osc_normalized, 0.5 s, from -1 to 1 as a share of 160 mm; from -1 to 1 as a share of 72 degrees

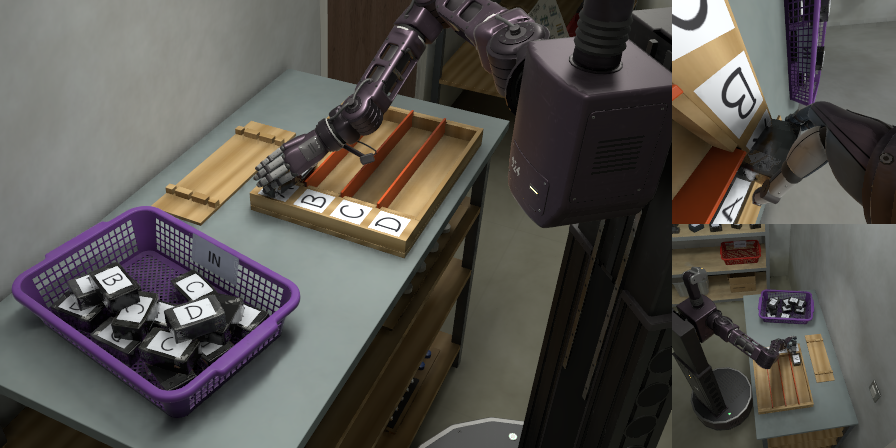R 407 -414 76, 43 -57 -70, 79 61 -2, 81, tips 13 -16 100, 18 92 103, 3 96 102, -11 96 99, -24 93 82. Base. Camera 606 836 924, -19 -77 -61, -97 23 1

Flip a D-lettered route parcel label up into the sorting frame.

[0.013, -0.013, 0.024, 0.216, 0.160, -0.004, -1.00, 0.000, 0.000, 0.000, 0.000, 0.000, 0.000, 0.000, 0.000, 0.000, 0.000, 0.000, 0.000, 0.000, 0.000, 0.000, 0.000, 0.000, 0.000]
